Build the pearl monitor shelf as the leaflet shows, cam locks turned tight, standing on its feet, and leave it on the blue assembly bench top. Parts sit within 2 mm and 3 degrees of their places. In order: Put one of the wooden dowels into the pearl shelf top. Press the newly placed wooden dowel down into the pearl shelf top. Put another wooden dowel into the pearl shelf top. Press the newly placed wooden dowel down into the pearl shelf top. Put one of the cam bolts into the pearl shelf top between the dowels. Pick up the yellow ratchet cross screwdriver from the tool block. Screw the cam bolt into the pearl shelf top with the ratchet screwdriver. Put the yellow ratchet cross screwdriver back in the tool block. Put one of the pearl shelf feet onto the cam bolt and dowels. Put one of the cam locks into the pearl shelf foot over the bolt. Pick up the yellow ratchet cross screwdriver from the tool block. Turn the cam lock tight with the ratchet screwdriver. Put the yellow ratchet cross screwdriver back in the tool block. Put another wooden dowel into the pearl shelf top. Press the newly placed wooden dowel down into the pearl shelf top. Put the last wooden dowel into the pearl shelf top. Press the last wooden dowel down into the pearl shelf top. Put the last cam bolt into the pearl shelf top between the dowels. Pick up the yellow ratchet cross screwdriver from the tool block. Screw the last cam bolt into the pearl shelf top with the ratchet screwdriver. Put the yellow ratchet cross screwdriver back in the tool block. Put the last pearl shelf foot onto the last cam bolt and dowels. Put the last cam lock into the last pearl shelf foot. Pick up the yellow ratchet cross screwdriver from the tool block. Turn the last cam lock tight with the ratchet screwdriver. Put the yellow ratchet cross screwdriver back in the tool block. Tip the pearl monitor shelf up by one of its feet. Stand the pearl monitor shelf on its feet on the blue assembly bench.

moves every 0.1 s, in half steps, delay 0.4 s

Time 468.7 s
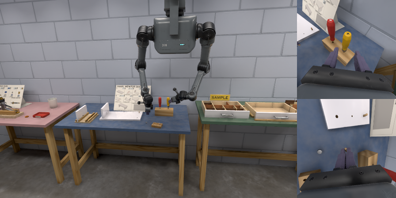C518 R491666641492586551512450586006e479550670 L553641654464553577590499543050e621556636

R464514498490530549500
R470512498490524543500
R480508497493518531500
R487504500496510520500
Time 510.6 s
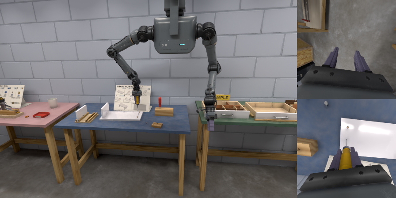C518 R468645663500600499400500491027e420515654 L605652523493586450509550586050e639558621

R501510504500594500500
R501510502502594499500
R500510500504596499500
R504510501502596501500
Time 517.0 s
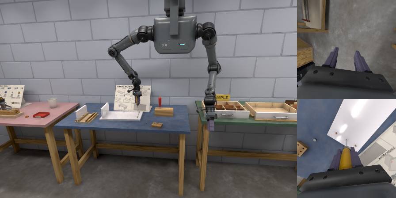C518 R468646663500600500445500583027e422515658 L605652523493586450509550586050e639558621

R501510502500576500500
R502512499500578500500
R501512498502568499500
R501512498502548499500
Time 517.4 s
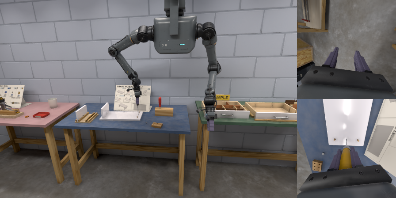C518 R468646662500600500496500600027e423514660 L605652523493586450509550586050e639558621

R500512500500532500500
R500512500500524500500
R499510498502524499500
R499510498502524499500
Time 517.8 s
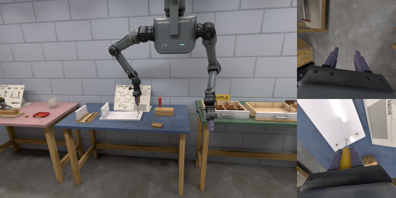C518 R468645662500600500545500589027e423513662 L605653523493586450509550586050e639558621

R504510499501532502500
R504510499501550502500
R502510499500566500500
R500512500499572498500
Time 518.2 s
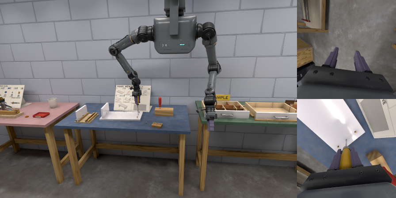C518 R468645662501600500562499579027e424512663 L605652523493586450509550586050e639558621

R500510500499572498500
R501510498500572500500
R501510498500560500500
R501508498500532500500
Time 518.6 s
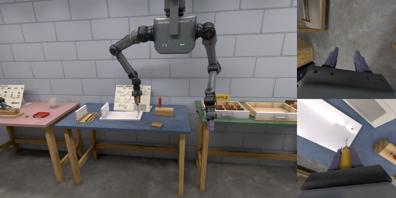C518 R468645662500600500588500548027e425512665 L605652523493586450509550586050e639558621

hold
hold
hold
R501508498500486500500
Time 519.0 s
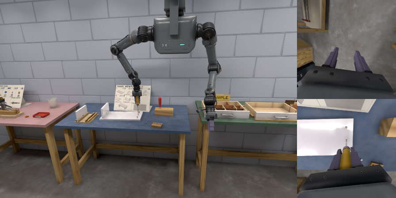C518 R468646662500600500600500503027e426511667 L605652523493586450509550586050e639558621

R499508498499450498500
R499508498499420498500
R502510499500410500500
R502510501498410501500
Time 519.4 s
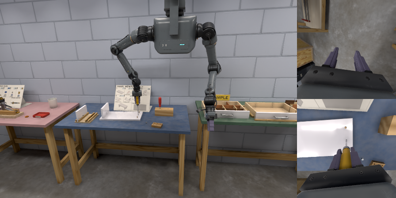C518 R468646662500600500600500503027e426511668 L605652523493586450509550586050e639558621

R502510499500408500500
R502510499500408500500
R502510501500408500500
R498510501499408498500
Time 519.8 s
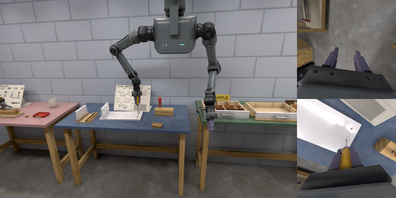C518 R468646662500600500583500556027e425512665 L605652523493586450509550586050e639558621

R500510500502408499500
R499510498502408499500
R500510500500410500500
R501510502500410500500
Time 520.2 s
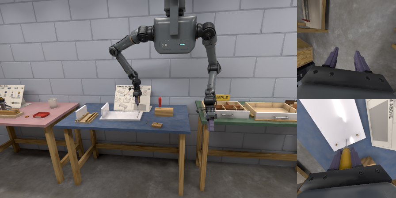C518 R468646663500600499528501596027e424513662 L605652523493586450509550586050e639558621

R501510502501422502500
R500510500502478501500
R500510500502530499500
R501510502500530500500
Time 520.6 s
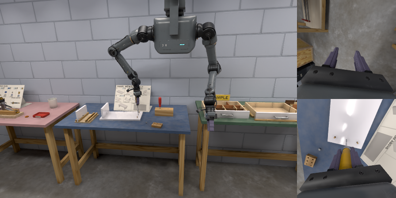C518 R468646662500600500461500592027e422514659 L605652523493586450509550586050e639558621

hold
hold
hold
hold
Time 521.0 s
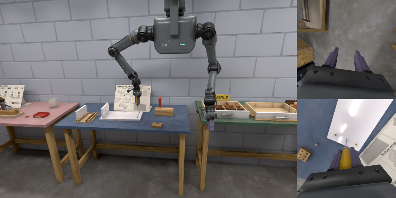C518 R468646662500600500453500588027e422514659 L605652523493586450509550586050e639558621

R498510499502510499500
R500510500502534499500
R502510501501558502500
R502510501501568502500
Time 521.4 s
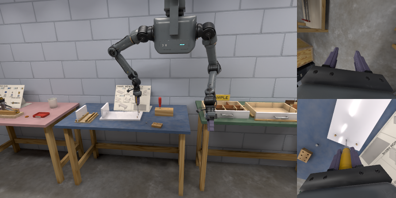C518 R468646663500600500454500589027e422514659 L605652523493586450509550586050e639558621

R499510498502570499500
R501512498502568499500
R500510500500566500500
R500510500500566500500
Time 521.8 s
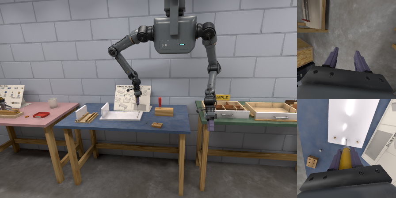C518 R468645663500600499481500598027e423514660 L605652523493586450509550586050e639558621

R501510498502566499500
R503510497502566501500
R504510499501564502500
R501510498500564500500
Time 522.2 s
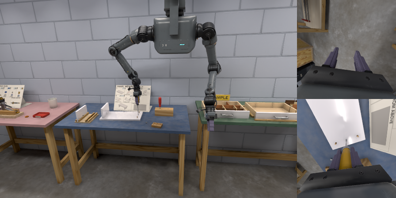C518 R468645663501600499532500595027e423513662 L605652523493586450509550586050e639558621

R499510498499566498500
R499510498499566498500
R503508497500566500500
R503508497500566500500
